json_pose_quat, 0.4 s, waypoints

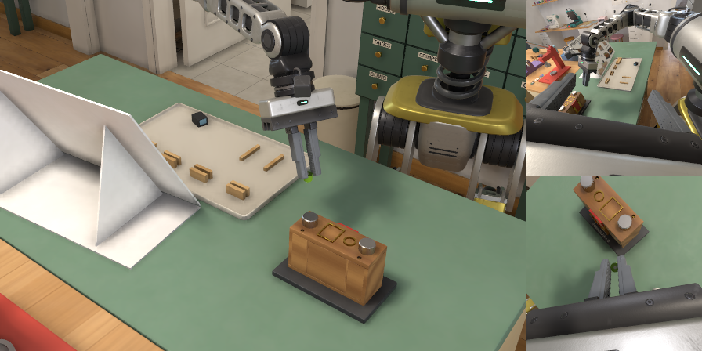R 474 -187 140, 35 32 -88, 66 -75 -1, 12. L 268 106 363, 9 -96 -26, -92 1 -38, 110. Base. Camera 1322 32 734, -78 -27 -57, -33 94 0
{"right": {"position": [0.474, -0.187, 0.140], "rotation": [0.093, -0.907, -0.340, -0.229], "gripper": 0.012}, "left": {"position": [0.268, 0.106, 0.363], "rotation": [0.309, 0.467, -0.640, 0.526], "gripper": 0.110}, "base": [0.000, 0.000, 0.000]}

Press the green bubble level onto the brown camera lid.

{"right": {"position": [0.545, -0.118, 0.142], "rotation": [0.111, -0.876, -0.414, -0.223], "gripper": 0.000}}
